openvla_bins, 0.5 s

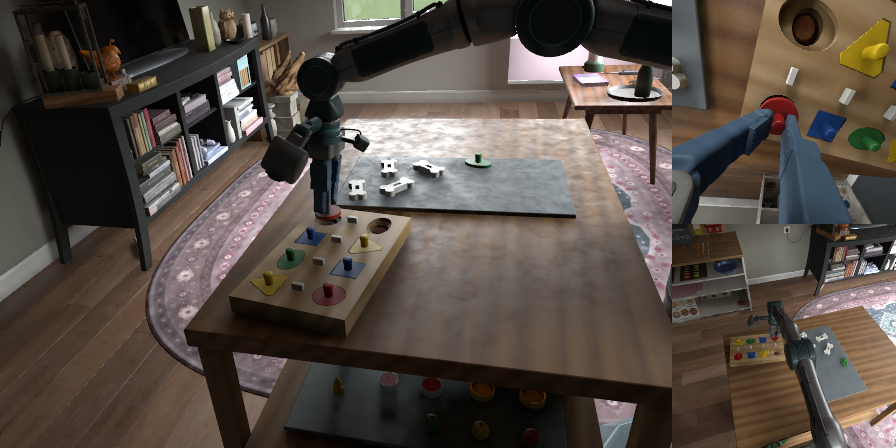R -25 -35 1046, -1 90 44, -36 41 -84, 15. Base. Camera 529, -8 -88 -47

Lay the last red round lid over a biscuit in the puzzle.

129 129 129 128 128 128 36 128 128 128
